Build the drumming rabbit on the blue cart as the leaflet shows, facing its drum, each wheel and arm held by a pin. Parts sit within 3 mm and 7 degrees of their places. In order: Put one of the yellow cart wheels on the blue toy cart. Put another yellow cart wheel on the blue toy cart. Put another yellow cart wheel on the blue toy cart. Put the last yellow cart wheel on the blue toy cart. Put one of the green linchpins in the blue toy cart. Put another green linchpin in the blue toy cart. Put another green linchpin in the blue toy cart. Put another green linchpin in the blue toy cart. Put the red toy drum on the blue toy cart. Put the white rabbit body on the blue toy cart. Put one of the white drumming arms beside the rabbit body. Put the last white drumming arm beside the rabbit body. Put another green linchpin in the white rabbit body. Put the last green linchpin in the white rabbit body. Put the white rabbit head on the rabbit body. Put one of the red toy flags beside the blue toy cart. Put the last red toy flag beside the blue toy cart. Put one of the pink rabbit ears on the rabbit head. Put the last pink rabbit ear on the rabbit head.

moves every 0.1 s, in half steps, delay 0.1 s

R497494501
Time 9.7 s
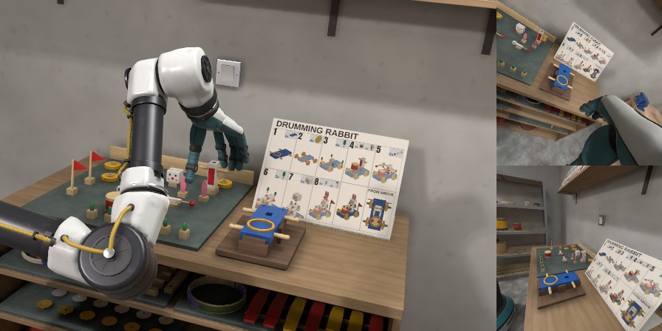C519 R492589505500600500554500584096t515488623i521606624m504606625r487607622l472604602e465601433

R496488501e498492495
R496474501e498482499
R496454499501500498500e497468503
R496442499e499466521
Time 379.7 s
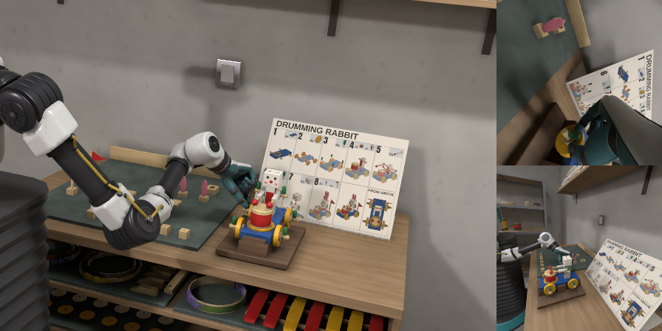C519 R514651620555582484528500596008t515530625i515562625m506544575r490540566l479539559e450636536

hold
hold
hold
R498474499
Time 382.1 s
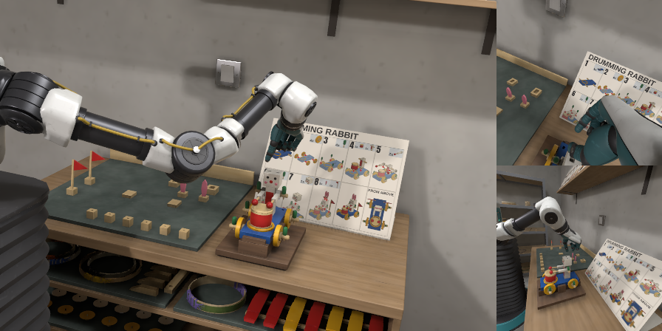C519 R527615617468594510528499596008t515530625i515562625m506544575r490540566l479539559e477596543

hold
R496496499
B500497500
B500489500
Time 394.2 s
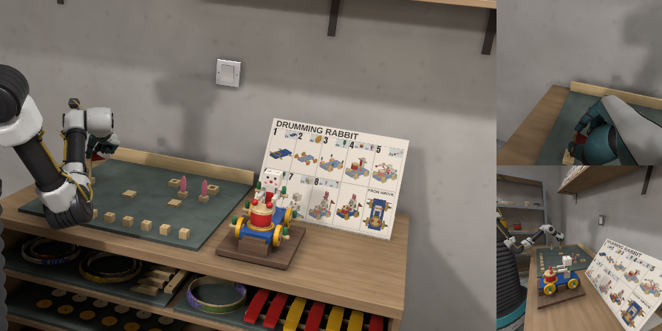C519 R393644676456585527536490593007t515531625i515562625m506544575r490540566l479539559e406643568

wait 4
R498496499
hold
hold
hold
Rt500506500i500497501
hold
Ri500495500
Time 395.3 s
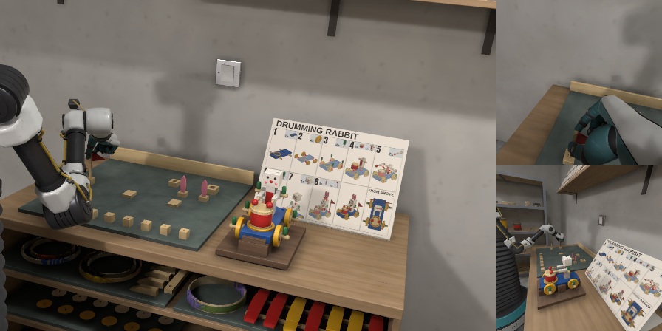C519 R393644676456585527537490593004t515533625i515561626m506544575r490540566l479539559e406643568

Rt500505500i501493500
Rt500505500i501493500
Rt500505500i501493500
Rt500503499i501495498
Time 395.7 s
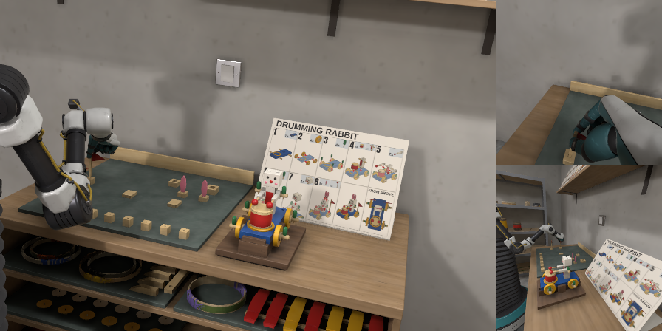C519 R392644676456585527537490593000t515538625i516556627m506544575r490540566l479539559e406643568

Rt501507497i502491497m500500498r500500498l500500498
Rt501510496i502490496m500500497r500500497l501500497
Rm500500497r500500497
Rt501510497i501490497m500500497r500500497l501501497
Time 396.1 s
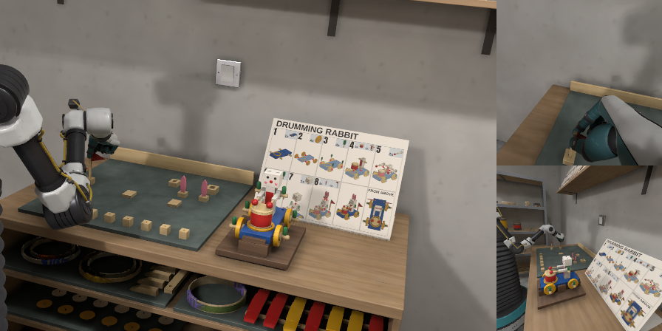C519 R393644676456585527537490593000t515538624i517555626m506544572r490540564l479539557e406643568

R499492497m500500497r500500497
R499476497
R501458498i501489496m500500497r500500497l500500498
R505444498498498499500
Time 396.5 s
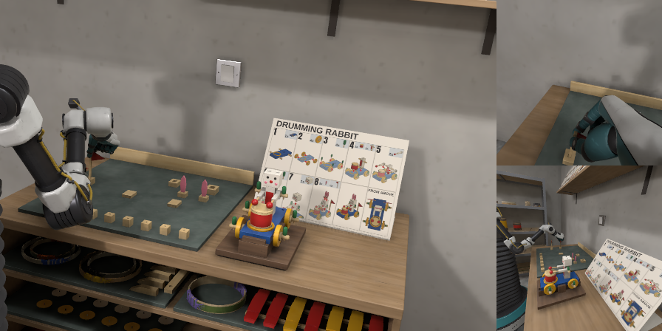C519 R393642676456585527537490593000t515538625i516555626m506544569r490540561l479540555e406642570

R516442497495494502500m500500497r500501497l500500498
R542450502491486507500
R570462506486480514500m500500497r500501498l500501498
R588472508483476519500
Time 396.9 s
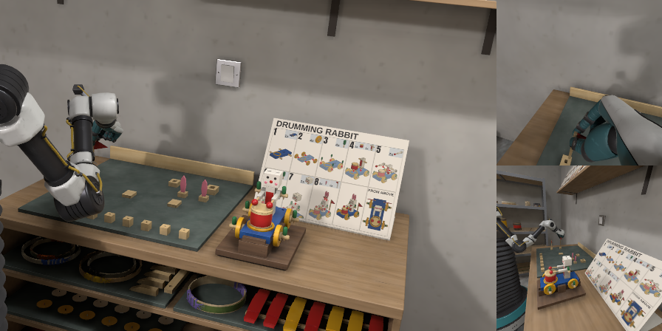C519 R398633676452585521531495595000t515538625i516554626m506544566r490541558l479540553e421633574

R592474510482476521500
R590476511482476521500i502490497m500501498r499501499l500501499
R586476509483476519500
R570478506486478516500
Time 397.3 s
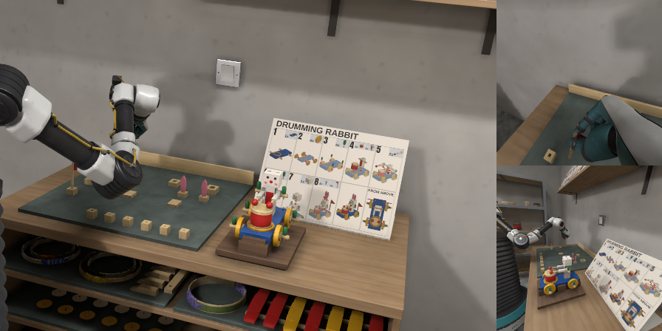C519 R415629678438579501515510598000t515538625i516554626m506545563r490541557l478541551e435617579

R552482504490484511500r500502499
R527490501494492506500
R509494499
hold
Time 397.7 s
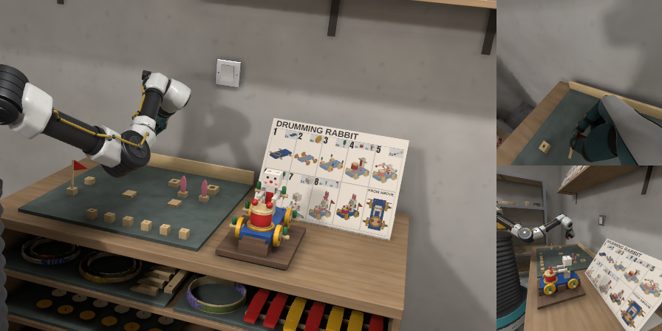C519 R424626679433574490504518598000t515538625i517554626m506545563r490543556l478542551e435611585

R497496497501500498500
R499496497
hold
B500499500
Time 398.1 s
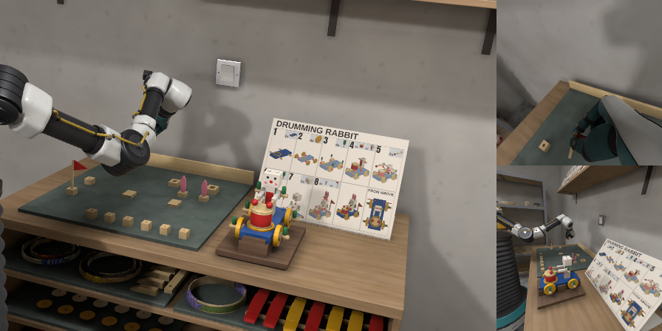C519 R424626679434574490504518598000t515538625i517554626m506545563r490543556l478542551e435611585

B499496498
B497491496
B496485493
B494480491
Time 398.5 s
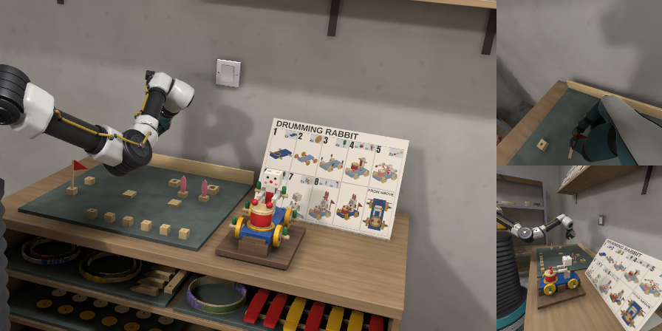C519 R429626677434574490505518598000t515538625i517554626m506545563r490543556l478542551e439611583

B493476489
Rt503510497 B491472488
B490467486
B489464484
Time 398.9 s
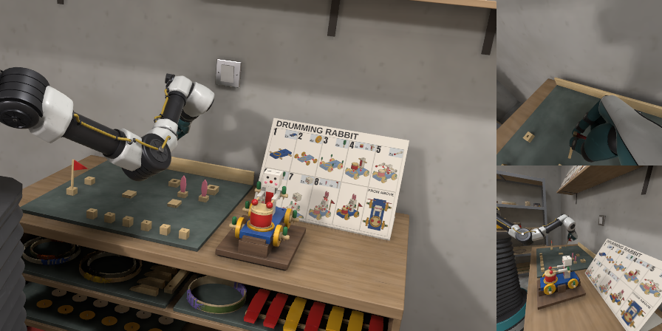C519 R447626672433574493509518598000t516538625i517554626m506545563r490543556l478542551e453611577

B489461482
B488458481
B487456481
B486455480
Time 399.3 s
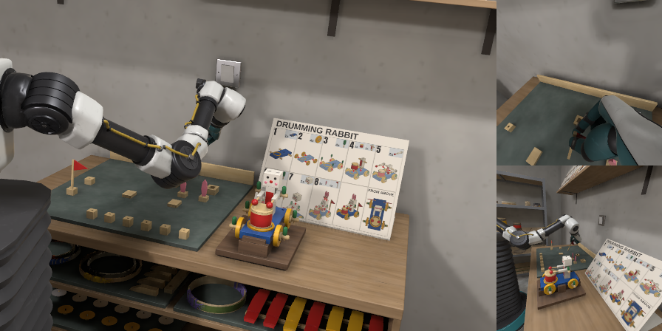C519 R472626663433574496514518597000t516538625i517554626m506545563r490543556l478542551e474611568

B486454479
B485453479
B486454480
B486455480
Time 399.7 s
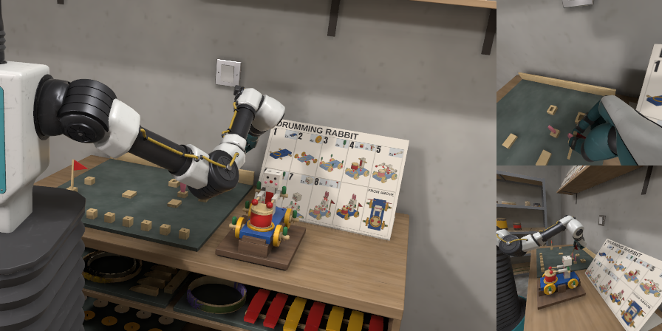C519 R500626650433574501520518596000t516538625i517554626m506545563r490543556l478542551e496611556

B487456480
B487458481
B488460482
B489463484
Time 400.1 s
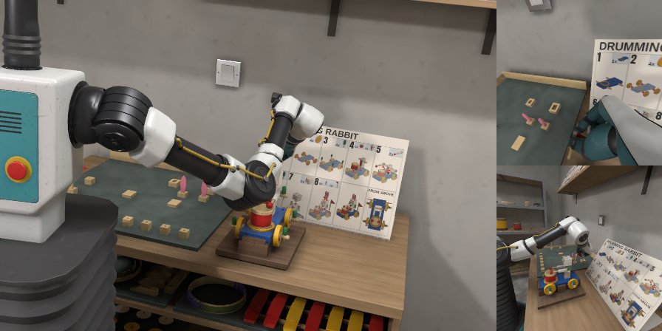C519 R525626638433574504525518595000t516538625i517554626m506545563r490543556l478542551e515611544

B490466485
B491470487
B493475489
B494479491
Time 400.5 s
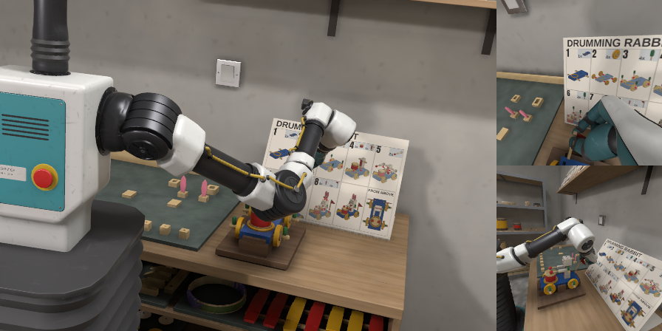C519 R543626628433574507529518594000t516538625i517554626m506545563r490543556l478542551e529611534

B495484493
B496489495
B498494497
hold
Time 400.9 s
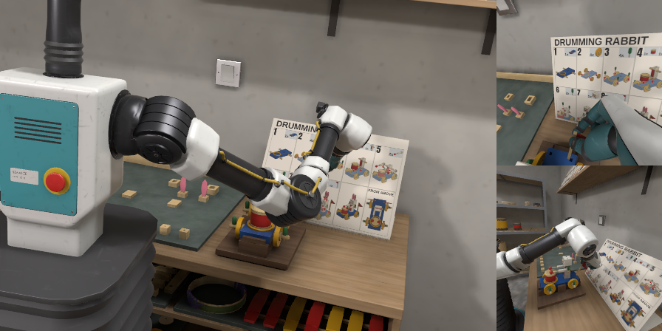C519 R550626623433574508531518594000t516538625i517554626m506545563r490543556l478542551e534611530

hold
hold
hold
hold
